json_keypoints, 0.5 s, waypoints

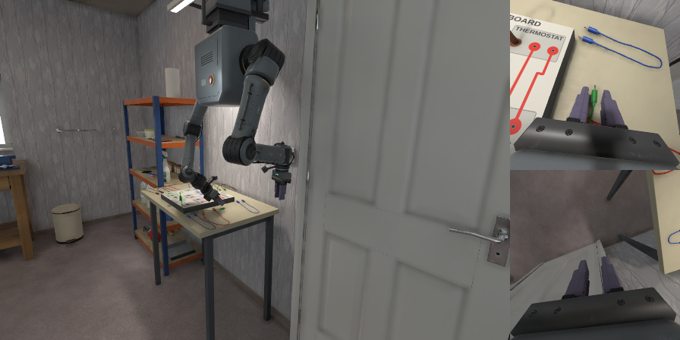R 218 -118 989, -4 3 -100, 4 100 3, 25. L 99 307 848, 67 13 -73, 19 -98 0, 25. Base. Camera -493 -1053 1355, 51 84 -20, 85 -52 2
{"right": {"points": [223.1, -121.6, 1109.0, 217.6, -140.9, 988.6, 219.3, -95.5, 989.8]}, "left": {"points": [18.4, 291.9, 935.5, 102.9, 285.3, 847.6, 94.3, 329.6, 847.6]}, "base": [0.0, 0.0, 0.000]}

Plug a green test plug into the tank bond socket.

{"right": {"points": [222.7, -120.8, 1108.7, 217.1, -140.1, 988.3, 218.8, -94.7, 989.5]}, "left": {"points": [22.9, 285.6, 907.5, 108.2, 284.5, 820.1, 96.9, 328.1, 820.1]}, "base": [0.5, -0.2, 0.000]}
